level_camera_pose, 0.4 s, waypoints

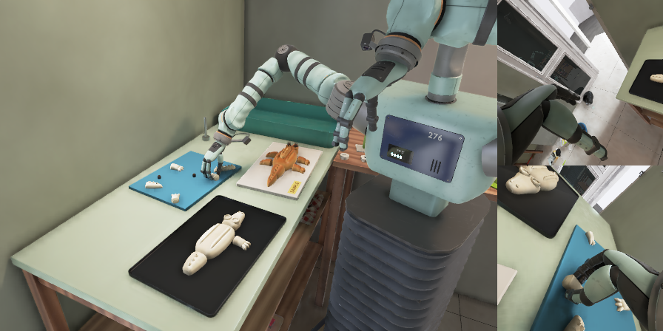R -111 586 1019, 0 100 0, -72 0 -69, 21, tips 13 21 105, 18 54 106, 4 53 106. L 177 208 502, 0 100 0, 74 0 67, 81, tips 13 10 103, 18 -89 104, 3 -90 105. Base. Camera 1474, 1 47 88, 100 -2 0
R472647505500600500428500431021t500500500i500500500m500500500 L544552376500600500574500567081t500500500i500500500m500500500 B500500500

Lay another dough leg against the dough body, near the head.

R472642504500600500428500431003t500509498i500495498m500500499
